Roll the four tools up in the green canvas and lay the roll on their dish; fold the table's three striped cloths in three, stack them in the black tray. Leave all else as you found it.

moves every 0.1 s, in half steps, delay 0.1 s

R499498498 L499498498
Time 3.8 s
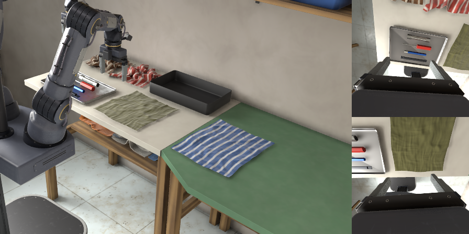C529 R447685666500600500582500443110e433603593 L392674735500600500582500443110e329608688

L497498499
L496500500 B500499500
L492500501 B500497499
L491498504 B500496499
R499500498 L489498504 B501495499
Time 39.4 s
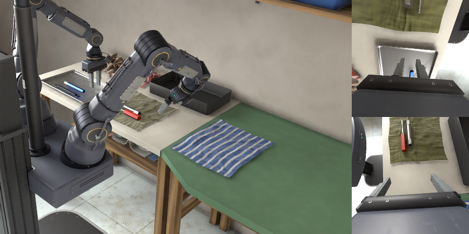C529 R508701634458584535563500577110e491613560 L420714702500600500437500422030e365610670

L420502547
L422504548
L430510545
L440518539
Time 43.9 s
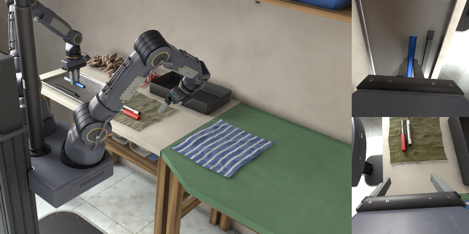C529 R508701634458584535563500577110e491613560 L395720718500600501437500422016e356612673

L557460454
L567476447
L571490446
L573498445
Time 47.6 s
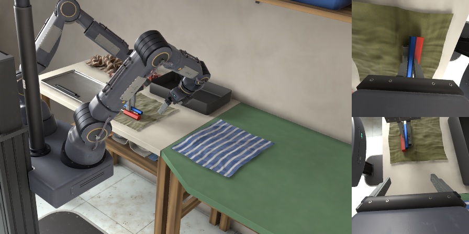C529 R508701634458584535563500577110e491613560 L466723665500600500437500422016e402618667

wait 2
L498498501
L498498501500500500510
L498498501500500500505
hold
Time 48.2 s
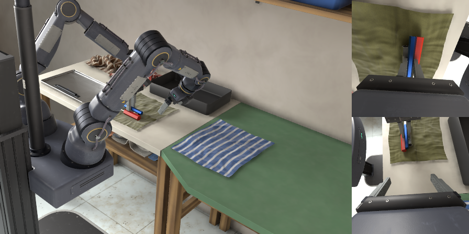C529 R508701634458584535563500577110e491613560 L466723665500600499437500422016e402619668

hold
hold
hold
hold
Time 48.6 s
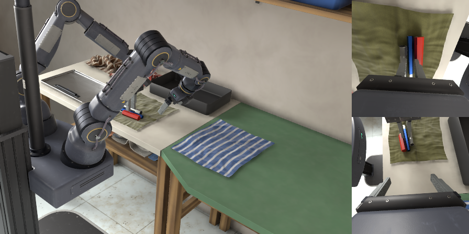C529 R508701634458584535563500577110e491613560 L466723665500600499437500422021e402619668

hold
L497482499
L492464501502502499504
L473456513
L450458526500500500506
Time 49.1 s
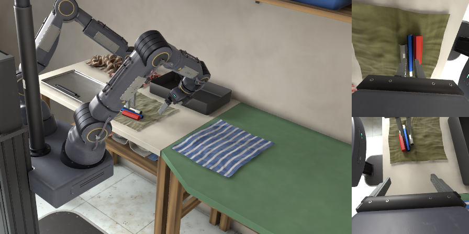C529 R508701634458584535563500577110e491613560 L465719666500600500436500423021e400617667

L431472538
L419484545
L413492546
L413498546
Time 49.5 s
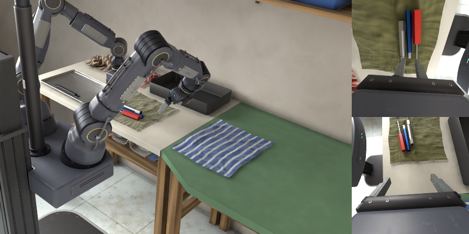C529 R508701634458584535563500577110e491613560 L450713674500600500437500423027e387612668

L411500546501500502500
L411500546
L412500544
L410502545
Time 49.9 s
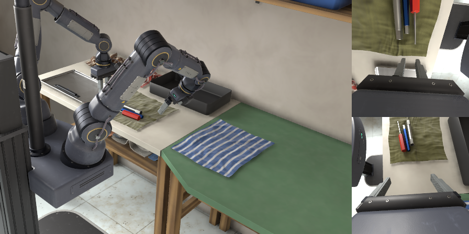C529 R508701634458584535563500577110e491613560 L432713684500600500437500423027e372609668

L413502546
L415502545
L411502546
L411502546
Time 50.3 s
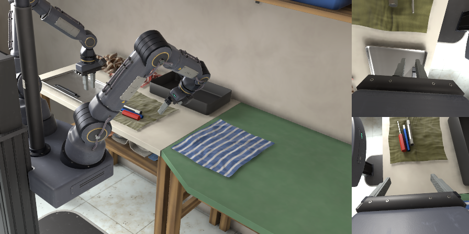C529 R508701634458584535563500577110e491613560 L414714694500600500436500423027e361607665

L412504548
L416506549
L426514547
L438522540
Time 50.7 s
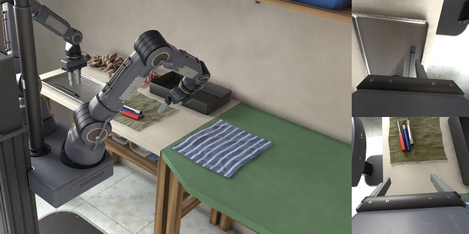C529 R508701634458584535563500577110e491613560 L396716704500600500436500423027e353607663

L454530529
L466532522
L477530513
L486522508
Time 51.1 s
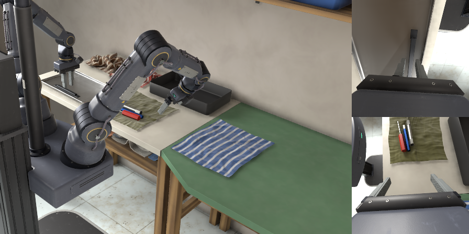C529 R508701634458584535563500577110e491613560 L387722711500600500437500423027e352609666

L494512502
hold
hold
hold
hold
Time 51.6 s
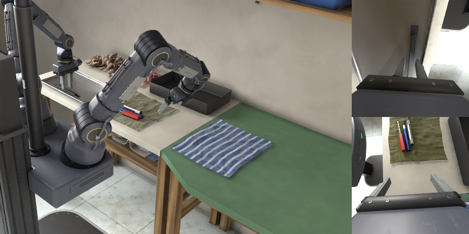C529 R508701634458584535563500577110e491613560 L386724711500600500437500423027e352610668

hold
hold
L501498497
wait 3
L496500500
L493502503
L491504504
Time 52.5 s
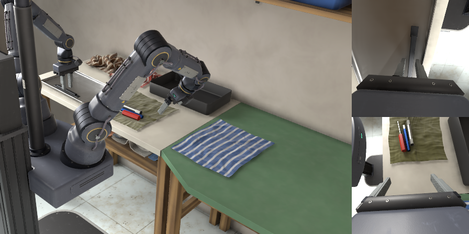C529 R508701634458584535563500577110e491613560 L386724711500600500436500423027e352610668

L489504504
L489502504
L490504506
L491504506502500499500
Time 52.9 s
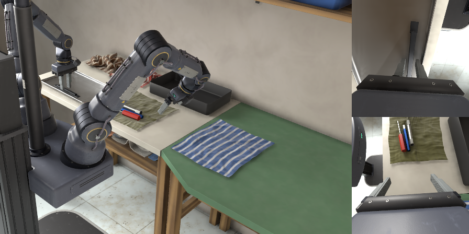C529 R508701634458584535563500577110e491613560 L384725713500600500437500423027e352610669

L491504506
L491504504
L493506503
L496508500
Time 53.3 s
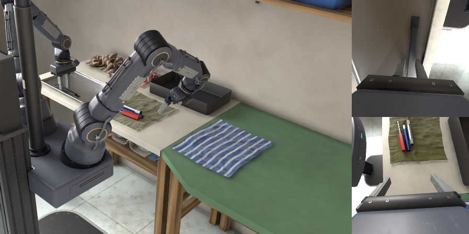C529 R508701634458584535563500577110e491613560 L382726714500600501437500423027e352610669

L497508499
hold
L500502500
hold
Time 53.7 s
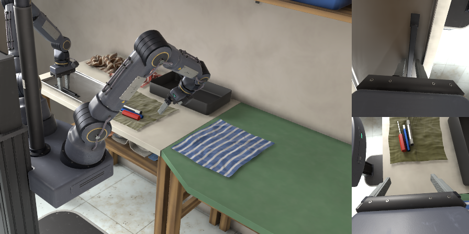C529 R508701634458584535563500577110e491613560 L382728714500600500437500423027e352611670

L499498498
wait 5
L498500501500500500473
hold
hold
hold
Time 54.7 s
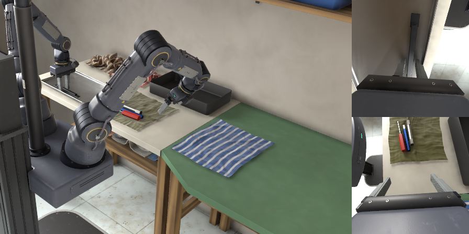C529 R508701634458584535563500577110e491613560 L382728714500600500437500423022e352611670

hold
hold
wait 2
L499480498
L503460497499498498500
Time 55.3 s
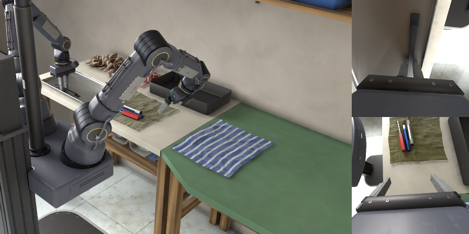C529 R508701634458584535563500577110e491613560 L382728714500600500437500423014e352611670

L515444490
L530442479500498500500
L552452468500498500500
L574464458500496500500
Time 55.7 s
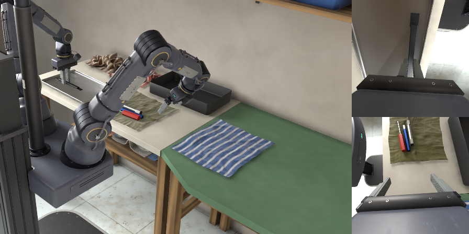C529 R508701634458584535563500577110e491613560 L386717712500600500438501422014e350608664

L580482453
L586492451500496500500
L588498450499496498500
L584498451499496498500
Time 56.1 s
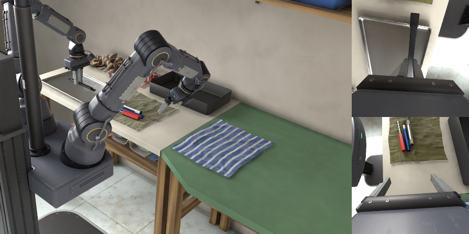C529 R508701634458584535563500577110e491613560 L404714702500600501440500420014e354607663

L586498451
L585496453499498498500
L587496452499496498500
L588498452
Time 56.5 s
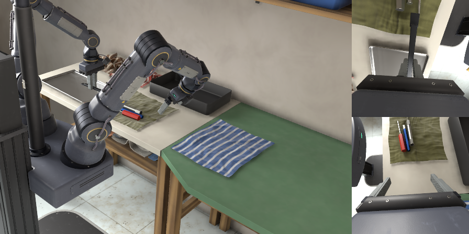C529 R508701634458584535563500577110e491613560 L422713692500600500442501419014e362608666

L586498451500498500500
L584498451500496500500
L582496452
L582498452499496498500
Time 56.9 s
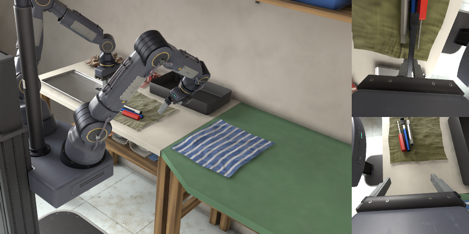C529 R508701634458584535564500577110e491613560 L440713681500600500444500417014e376610668

L576508452
L562518460
L546524471
L532528478
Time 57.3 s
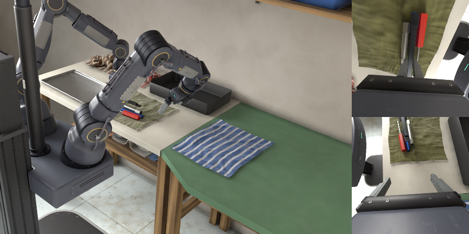C529 R508701634458584535563500577110e491613560 L456716672500600500445500416014e389613668

L522526485
L513520490
L504510494
L499502498
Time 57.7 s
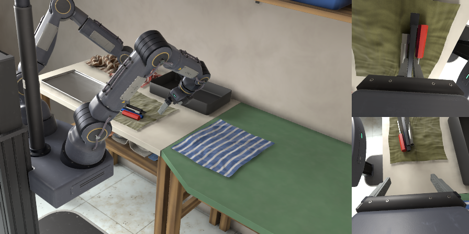C529 R508701634458584535563500577110e491613560 L460721669500600500445500416014e396616669

hold
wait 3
L497500499
L497502499
L497504499
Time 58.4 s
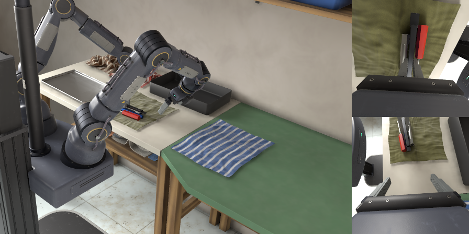C529 R508701634458584535563500577110e491613560 L460722669500600500445500416014e397616669

L496504500
L496504500
L496504500
L496506500
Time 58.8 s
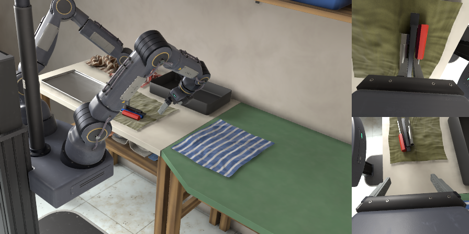C529 R508701634458584535563500577110e491613560 L460723669501600500445500416014e397617669

L496506501
L496504501
L496502500500502500500
L497498499500500500500
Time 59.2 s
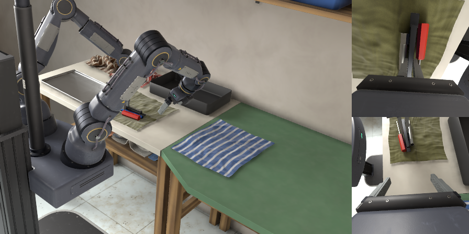C529 R508701634458584535563500577110e491613560 L459724669501600500445500416014e397617669

hold
hold
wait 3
L498498501500500500510
L498498501500500500505
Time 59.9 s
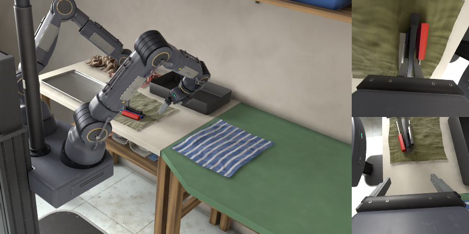C529 R508701634458584535563500577110e491613560 L459724669500600500445500416014e397617669

hold
hold
hold
hold
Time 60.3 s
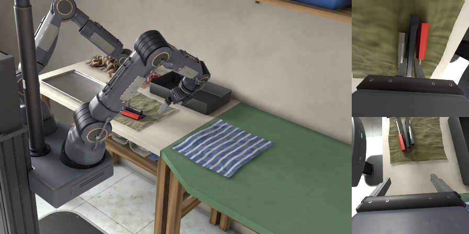C529 R508701634458584535563500577110e491613560 L460724670500600500445500416019e397617669

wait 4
L497500499
hold
hold
hold
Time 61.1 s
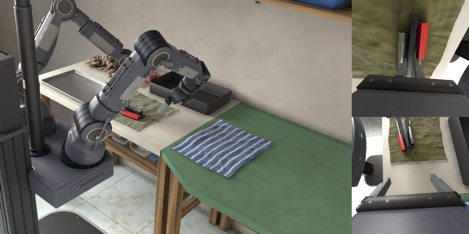C529 R508701634458584535563500577110e491613560 L459724669500600500445500416019e397617669

L498492501
L497486499500502500527
L501482497
L504484494500504500540
L512488491500506500540
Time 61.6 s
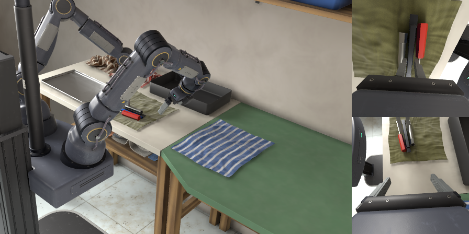C529 R508701634458584535563500577110e491613560 L460722669500600500444500417028e397616669

L514492488500508500540
L520498486500508500539
L522502485500508500500
L517504489500508500500
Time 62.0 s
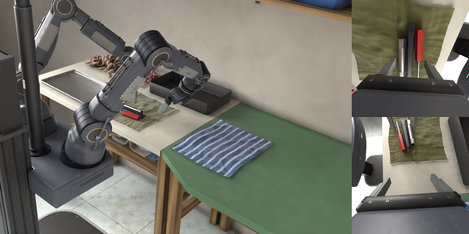C529 R508701634458584535563500577110e491613560 L463721667500600500440500420086e399617668

L509506494500506500500
L503506497500504500500
L499508498
L497510499
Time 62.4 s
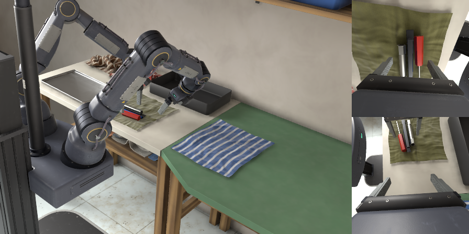C529 R508701634458584535563500577110e491613560 L466722666499600500437500423096e401618668

L498512501
L498508501
hold
hold
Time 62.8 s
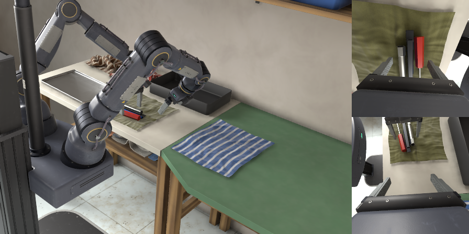C529 R508701634458584535563500577110e491613560 L466724666500600500436500423096e403619668

hold
L497506499499500498497
L499514498
L497516499
L497512499500498500500
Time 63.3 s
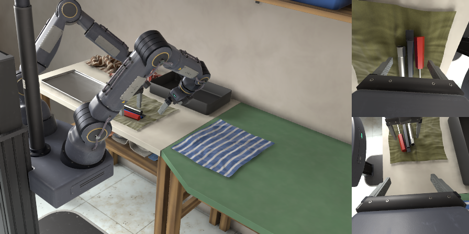C529 R508701634458584535563500577110e491613560 L466726665500600500436500423096e403620669

L498506501
L500504500500500500497
L501500502
L501500504500500500497
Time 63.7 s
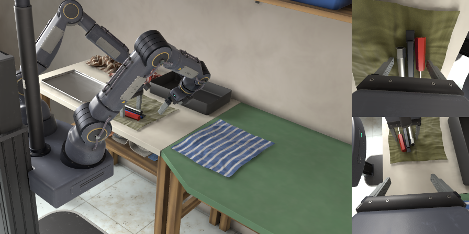C529 R508701634458584535563500577110e491613560 L466728666500600500437500422090e404621669

hold
L500498504500500500497
hold
L501498504502500499497
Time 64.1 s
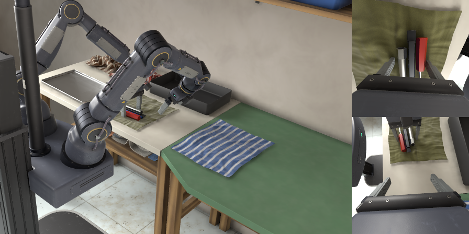C529 R508701634458584535563500577110e491613560 L467728666500600500437500422084e404621669

hold
L501498504500500500497
hold
L501500502499500498497
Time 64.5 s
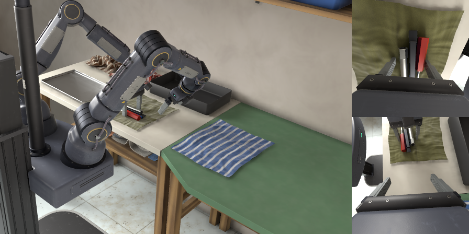C529 R508701634458584535563500577110e491613560 L467728667500600500437500422078e405621669

hold
L498498501500500500497
hold
L497498499500500500497
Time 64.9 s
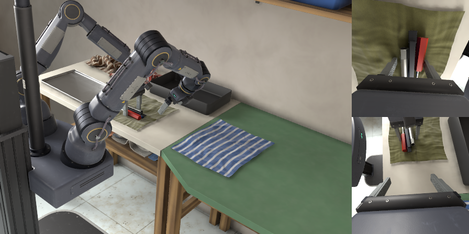C529 R508701634458584535563500577110e491613560 L467728667500600500437500422072e405622670

hold
L498500501500500500497
hold
L498498501500500500497
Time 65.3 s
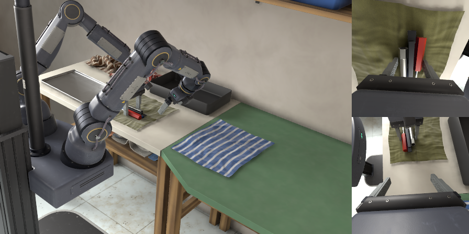C529 R508701634458584535563500577110e491613560 L467728667500600500437500422066e405622670

hold
hold
hold
R492502501499500496488 L497484499502500499507
